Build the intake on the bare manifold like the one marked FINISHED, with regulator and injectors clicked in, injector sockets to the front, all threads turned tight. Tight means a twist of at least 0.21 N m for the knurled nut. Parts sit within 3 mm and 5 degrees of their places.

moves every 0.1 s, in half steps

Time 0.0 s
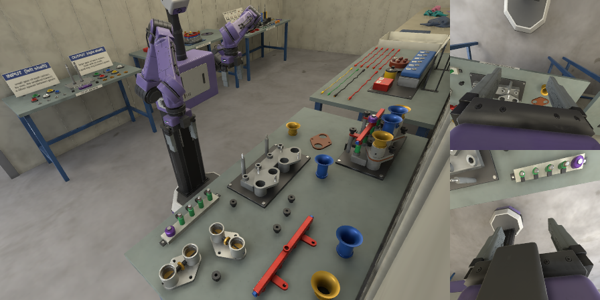C536 R452635449500600500434500425094e433550525 L502617545500600500566500575094e530561624

hold
R500494500 L500494500
R500480500e500482500 L500480500e500482500
R500462500e499464502 L500462500e500464500
R500444500e499448502 L499446502e498448499
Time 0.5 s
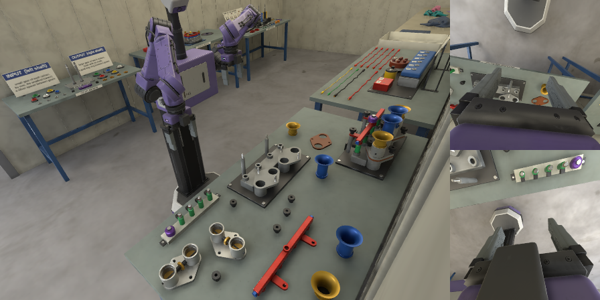C536 R452632448500600500434500425094e433548525 L502614545500600500566500575094e530559624

R499440502e497446501 L499440502e497444501
R499442502e497446501 L499442502e497446501
R500454500e501450498 L500454500e501450498
R500472500e505462496 L500472500e504462497
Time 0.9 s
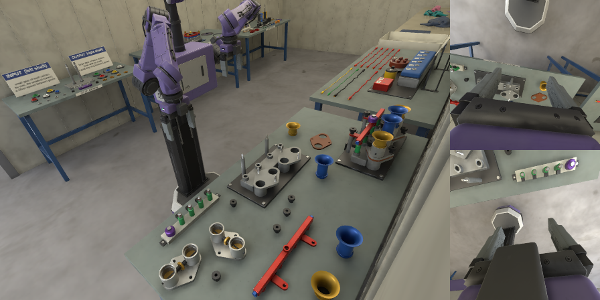C536 R451622449500600500434500425094e432539525 L502604545500600500566500575094e530549624

hold
hold
hold
hold
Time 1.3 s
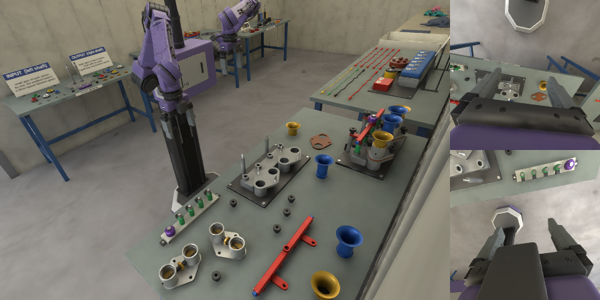C536 R452621449500600500434500425094e433536525 L502603545500600500566500575094e530547624

hold
B500500498
B500500489
B500500475
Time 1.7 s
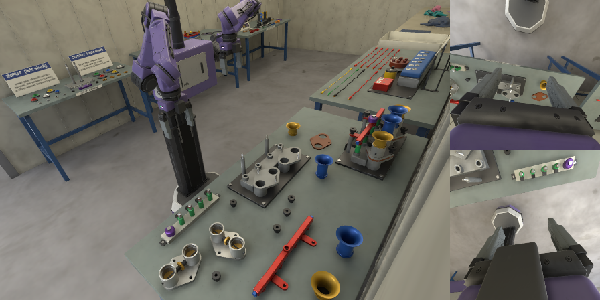C536 R450621449500600500434500425094e432536525 L502602544500600500566500575094e531547623

R496500498 L499500497 B500500459
B500500446
L496500495 B500500436
B500500428
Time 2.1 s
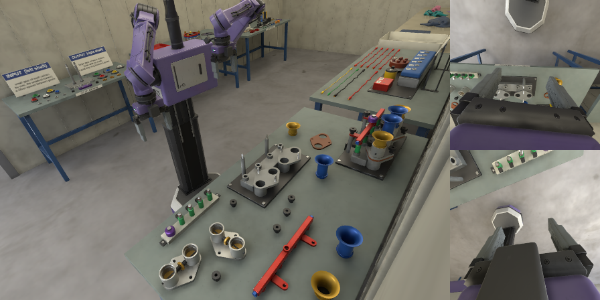C536 R429621446500600500424500435094e423536525 L494602534500600500576500565094e534547608

R497500501 B500500424
B500500422
B500500424
B500500429
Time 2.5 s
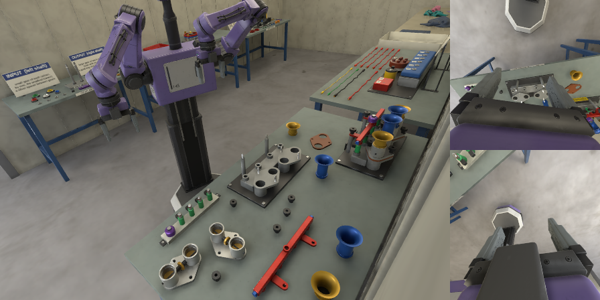C536 R397621449500600500411500453094e407536527 L479603521500600500588500547094e534547584

B500500438
B500500449
B500500462
R504498500 B500500477
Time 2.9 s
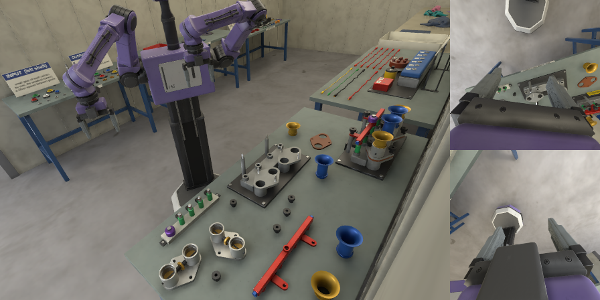C536 R375621456500600500405500468094e397536531 L467602514500600500595500533094e531547568

L504500502 B501500491
R507498499 B507500499
B517500502
L504500497 B529500501
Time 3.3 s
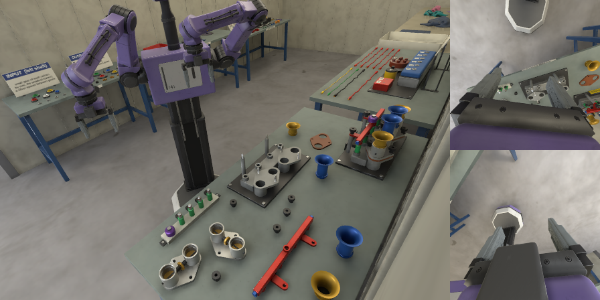C536 R375620454500600499405500469094e397536529 L467602510500600499595500531094e532547564

B539500501
R501506489 B549500501
B557500501
B563500500
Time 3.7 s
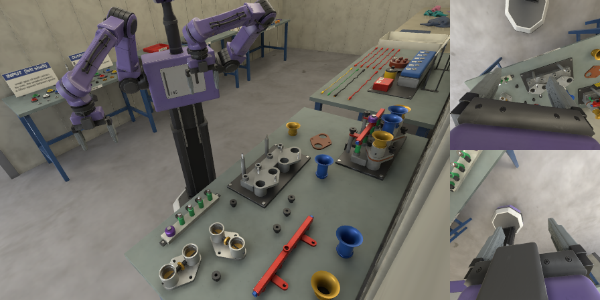C536 R380621436500600500405500469094e403536511 L473602493500600500595500531094e538547546

B567500500
B570500500
B572500501
B571500501
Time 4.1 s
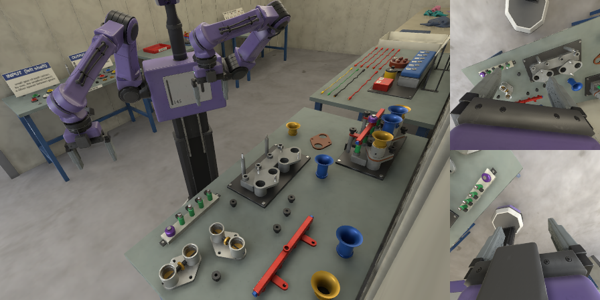C536 R389621409500600500405500469094e412536484 L482602466500600500595500531094e547547519

B568500501
B563500500
B557500500
B550500500
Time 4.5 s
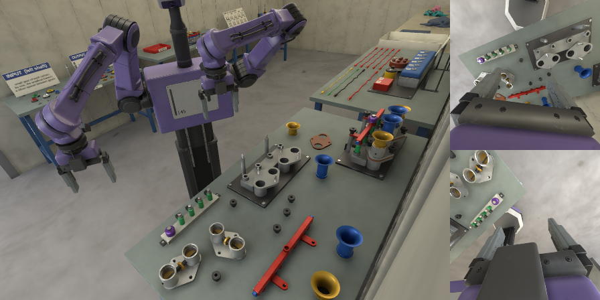C536 R398621383500600500405500469094e421536459 L490603440500600500595500531094e555547494

B541500500
B531500500
B519500500
B508500501
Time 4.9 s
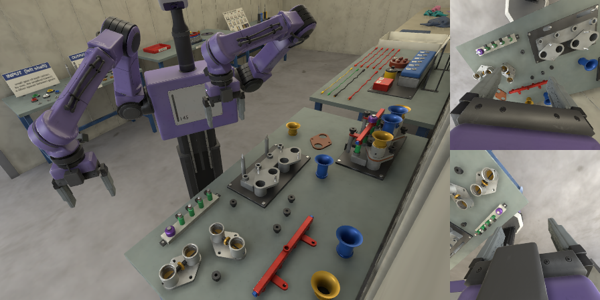C536 R403621369500600500405500469094e425536446 L495603426500600500595500532094e559547481

B501500506
B499500516
B500500528
R504500497 B500500540
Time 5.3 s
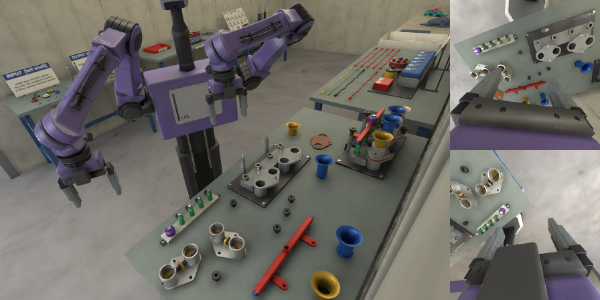C536 R409621368500600500407500464094e427536444 L498602430500600500593500536094e560547485

R507502495 B500500551
B500500561
B500500568
R501496503 L502498505 B500500574
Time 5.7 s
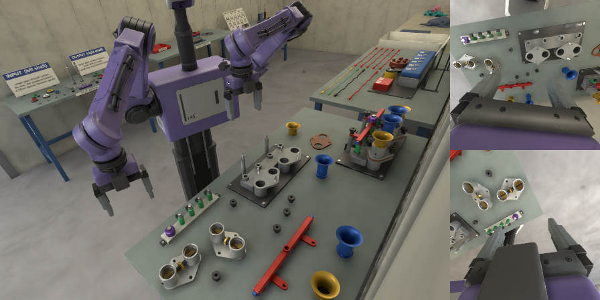C536 R435621362500600500415500448094e438536441 L512602439500600500585500552094e563547503

R502498501 B500500579
B500500582
B500500583
B500500582
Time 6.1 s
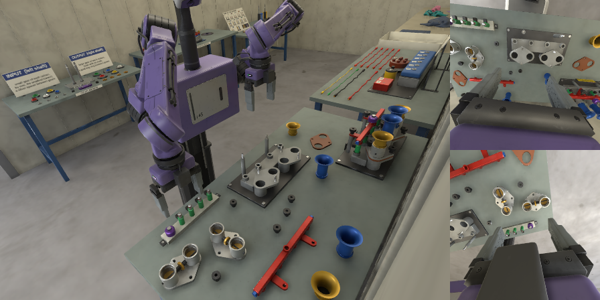C536 R470621361500600500429500430094e454536439 L527602454500600500571500571094e561547528

B500500580
B500500576
B500500571
B500500563
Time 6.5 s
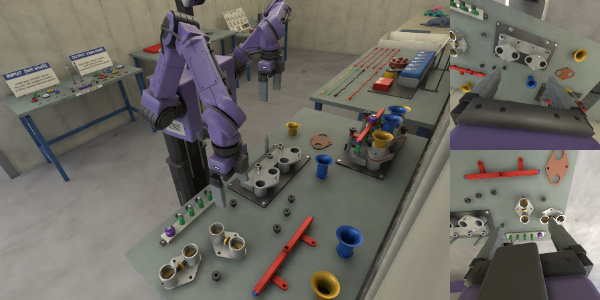C536 R501621368500600500446500416094e470536440 L537602471500600500554500584094e554547551

R498500499 B500500553
L498500499 B500500543
B500500532
R496500498 L496500498 B500500521
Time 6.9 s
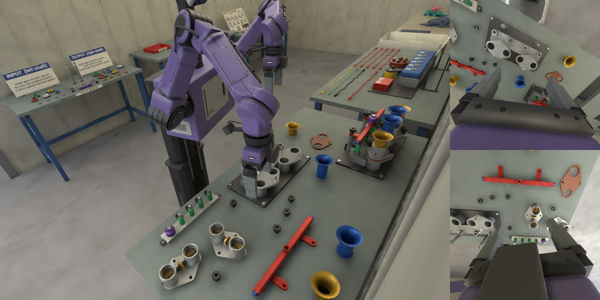C536 R517621374500600500456500410094e478536443 L540602480500600500544500590094e548547563

R496500498 L497500496
R495500497
hold
hold
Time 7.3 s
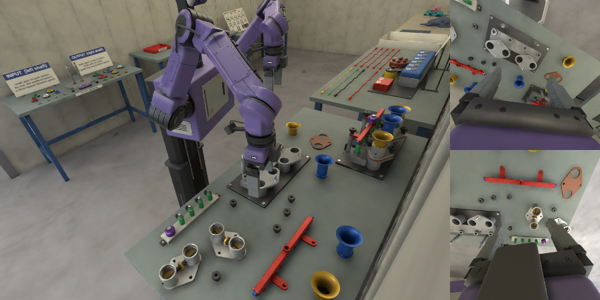C536 R517621374500600500456500410094e479536443 L540602480500600500543500590094e547547564

hold
hold
R491522479500486500500 L516526513500480500500
R483548452500470500500 L535556524500458500500
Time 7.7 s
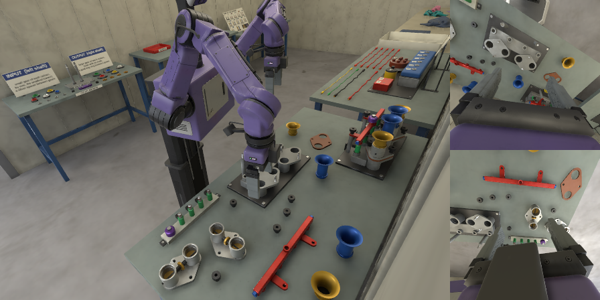C536 R516622373500600500460500408094e479536442 L542604482500600500538500592094e547547565

R470580420500450500500 L559594539500432500500
R466602400500438500486 L573616546500414500500
R460614389500430500500 L580630555500404500500
R457618386498428499500e501554368 L580634557500400500500
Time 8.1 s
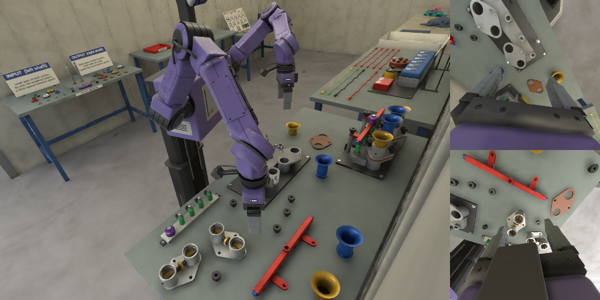C536 R510640356500600501496501400080e479540423 L554625490500600500488500599094e552554572

R456618388498428499500 L579636559500402500500
R455620387498428499500 L579636559500402500500
R456620388497428501500 L578638558500404500500
R457622386496428498500 L575636554501408498500
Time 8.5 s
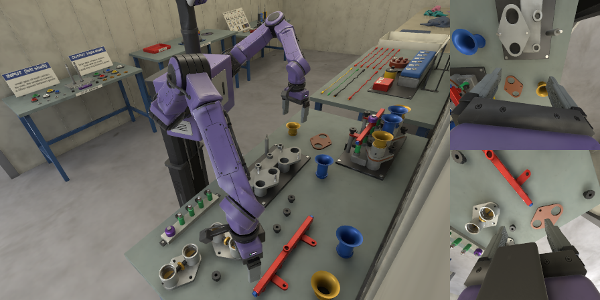C536 R503660337500600501538501408080e478553401 L568649500499600499435500576094e557565578

R461624388496430498500 L560622544501424498500
R460622394498434499500 L546598532501444498500
R465608410498446499500 L527558517501468498500
R473588433496460498500 L511526508
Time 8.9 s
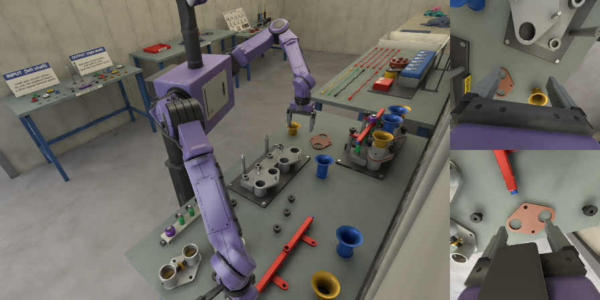C536 R496681319500600501569501428080e472574383 L576665505500600500414500551094e561573579

R484554462496476498500
R493524483 L499500502
hold
hold
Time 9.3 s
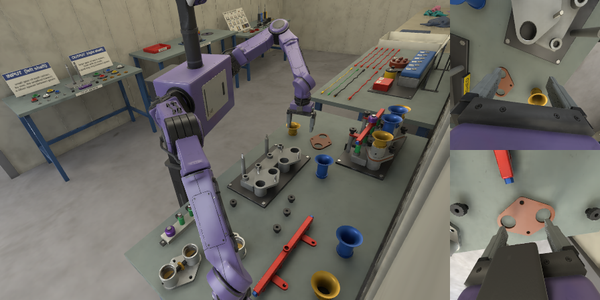C536 R495686316500600500574500433080e471582380 L576665505500600500414500551094e561573579

hold
R503520499
R504538500500498500500
R504554502
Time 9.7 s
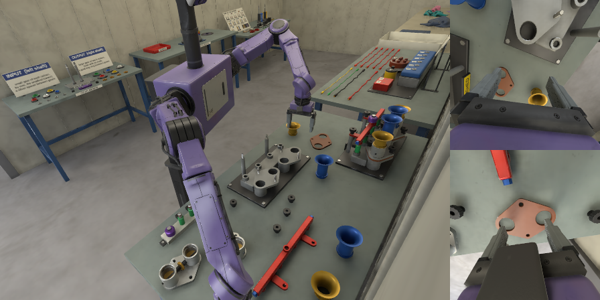C536 R495689316500600500575500434080e471584380 L575665505500600500414500551094e561573579

R502554501
R500542500
R500524500
R500510500
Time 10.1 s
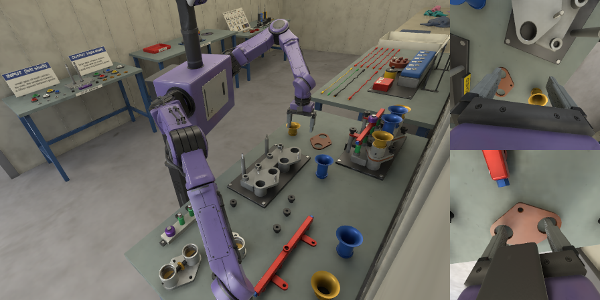C536 R495696316500600500575500434080e472590379 L576665505500600500414500551094e561573579

hold
hold
R500498500500500500460
R500500500500500500460
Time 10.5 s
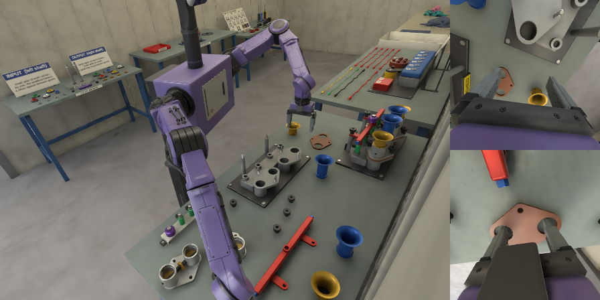C536 R495696316500600500575500434062e472591379 L576665505500600500414500551094e561573579

R500500500500500500460
R500500500500500500490
R500500500500500500490
R500500500500500500490
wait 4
R500486500
R502470505500498500500e505470507
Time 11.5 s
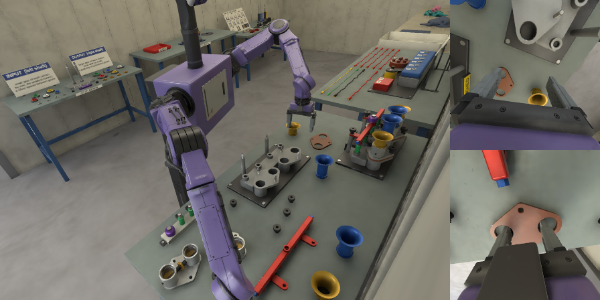C536 R495696316500600500575500434061e472590379 L576665505500600500414500551094e561573579

R506442522500492500500
R511424547500484500500
R520414581500472500500
R527418610500462500500
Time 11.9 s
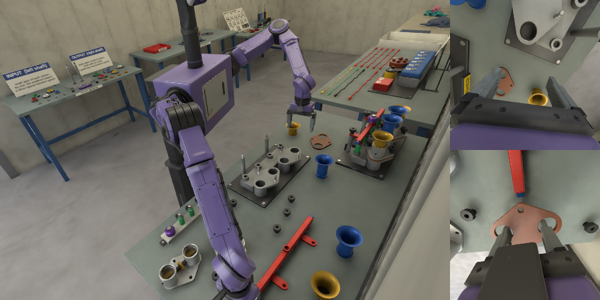C536 R498683325501600499582499443061e472576382 L576665505500600500414500551094e561573579

R532432634499454502500
R534444643501450503500
R536458647502448501500e511414572
R537464650502448501500
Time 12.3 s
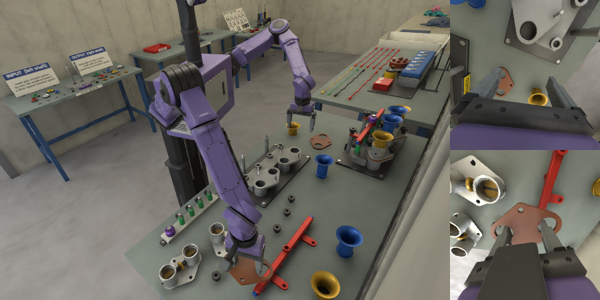C536 R504674349500600499595499469061e473557394 L576665505500600500414500551094e561573579

R538472653502448501500
R540476653502446501500
R540480653502446501500
R540484653502446501500
